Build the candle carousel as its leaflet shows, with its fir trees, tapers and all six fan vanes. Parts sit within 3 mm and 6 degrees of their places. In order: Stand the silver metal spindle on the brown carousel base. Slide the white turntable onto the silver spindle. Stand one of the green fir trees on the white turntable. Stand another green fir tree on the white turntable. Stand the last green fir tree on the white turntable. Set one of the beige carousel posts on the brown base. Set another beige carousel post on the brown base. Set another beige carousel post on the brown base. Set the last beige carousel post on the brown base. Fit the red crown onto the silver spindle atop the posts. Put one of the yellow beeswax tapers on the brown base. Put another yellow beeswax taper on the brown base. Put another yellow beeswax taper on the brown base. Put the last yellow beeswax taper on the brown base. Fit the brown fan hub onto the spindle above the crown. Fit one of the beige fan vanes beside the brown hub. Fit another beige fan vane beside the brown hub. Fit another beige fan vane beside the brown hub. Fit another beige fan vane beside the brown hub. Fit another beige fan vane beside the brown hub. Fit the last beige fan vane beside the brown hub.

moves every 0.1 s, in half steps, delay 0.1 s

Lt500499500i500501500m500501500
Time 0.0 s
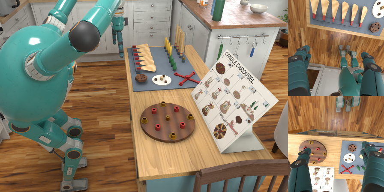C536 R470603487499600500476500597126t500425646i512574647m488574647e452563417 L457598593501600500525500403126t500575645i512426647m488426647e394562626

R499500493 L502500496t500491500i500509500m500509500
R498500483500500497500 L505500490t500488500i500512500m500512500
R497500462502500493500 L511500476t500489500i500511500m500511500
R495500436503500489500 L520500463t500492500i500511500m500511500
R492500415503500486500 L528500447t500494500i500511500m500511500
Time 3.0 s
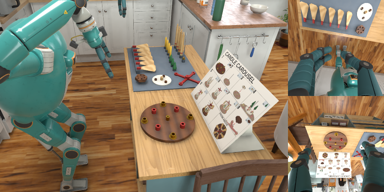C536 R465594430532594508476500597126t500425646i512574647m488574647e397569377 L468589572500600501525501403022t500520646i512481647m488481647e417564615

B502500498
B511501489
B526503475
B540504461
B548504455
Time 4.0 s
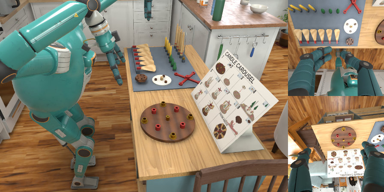C536 R476594420533594503492500600126t500425646i512574647m488574647e400569380 L503589560500600501508501400022t500520646i512481647m488481647e459564611

hold
hold
hold
hold
hold
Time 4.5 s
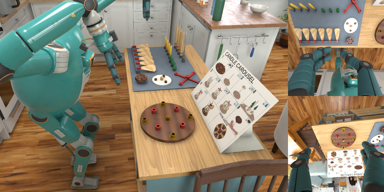C536 R475594420533594503492500600126t500425646i512574647m488574647e399569380 L502588561501600501508501400022t500520646i512481647m488481647e459564611

L496496496493500504500
L495494491486500508500e494496505
L491488484471498516500e488492511
L485480475457498524500e482492516
L480476467445498529500
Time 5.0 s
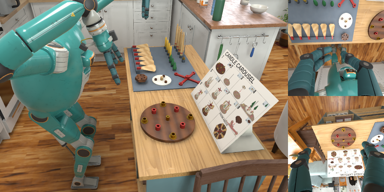C536 R475594420533594503492500600126t500425646i512574647m488574647e399569380 L499586557489597480510481402022t500520646i512481647m488481647e457563613

R500500500 L475470461438500533500
L471466454434502534500
L472464447431502534500
L474458437429500530500
L479454427428498523500
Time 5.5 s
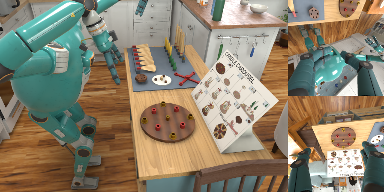C536 R475594420533594503492500600126t500425646i512574647m488574647e399569380 L491576542464562430522432430022t500520646i512481647m488481647e457574619

L493454419430492513500
L510458414432482503500
L533466412437470493500
L551480417441458486500
L569496431448448482500
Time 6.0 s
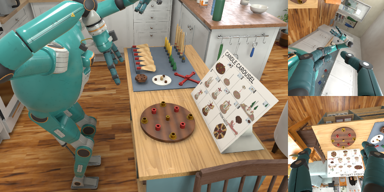C536 R475594420533594503492500600126t500425646i512574647m488574647e399569380 L499564516486505401528404492022t500520646i512481647m488481647e459590623

L581510444457442480500
L591526457464438479500
L596538471471434478500
L595552491482434478500
L590562509494436479500
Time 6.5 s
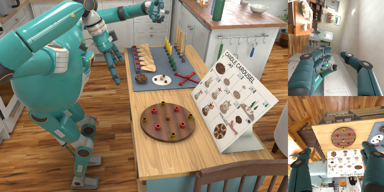C536 R475594420533594503492500600126t500425646i512574647m488574647e399569380 L523571509535478409506403526022t500520646i512481647m488481647e461606621

L581574529509440481500e496494504
L572580542522444482500e491466514
L560580556536448486500e487436518
L550584566543452490500e484422518
L541578577551456493500e481412512
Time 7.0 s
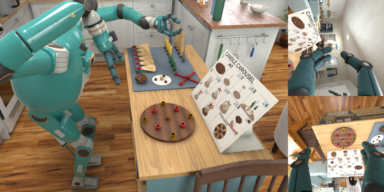C536 R475594420533594503492500600126t500425646i512574647m488574647e399569380 L544594524575489435482402495022t500520646i512481647m488481647e459596624

L534582583557458497500
L524578587560458497500
L518580587564460498500
L515578587565460500500
L511576585565460500500
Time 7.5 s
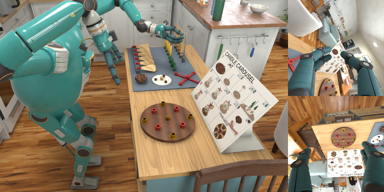C536 R475594420533594503492500600126t500425646i512574647m488574647e399569380 L550614547593513466490419442022t500520646i512481647m488481647e455580624

L508576585565460497500
L505576585565460497500
L504576584564460495500
L502574582563460494500e541522453
L505572579561462492500
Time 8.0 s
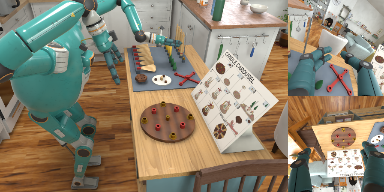C536 R475594420533594503492500600126t500425646i512574647m488574647e399569380 L551634572598516512517466408022t500520646i512481647m488481647e462580615

L508566574557464491500
L510554561544472492500
L512540546531480493500
L513522529519488496500
L512510513507494499500
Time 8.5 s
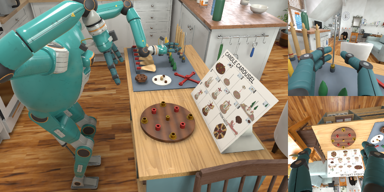C536 R475594420533594503492500600126t500425646i512574647m488574647e399569380 L554646588593500538538499407022t500520646i512481647m488481647e470591606

hold
L503502500
hold
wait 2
L503500500
L506500503
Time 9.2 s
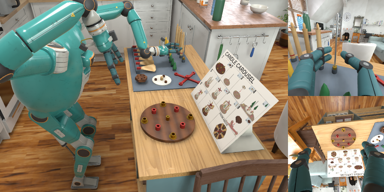C536 R475594420533594503492500600126t500425646i512574647m488574647e399569380 L555646589592500539539500408022t500520646i512481647m488481647e470592606

L514500506
L519500509500502500500
L526500511
L528500512
L526500511
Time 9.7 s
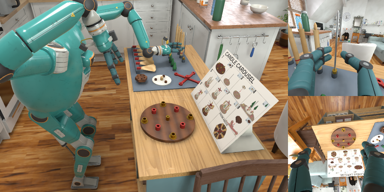C536 R475594420533594503492500600126t500425646i512574647m488574647e399569380 L561646591593500538538500407022t500520646i512481647m488481647e471593606

L521500508
L514500506
L508502503
L504500502
hold
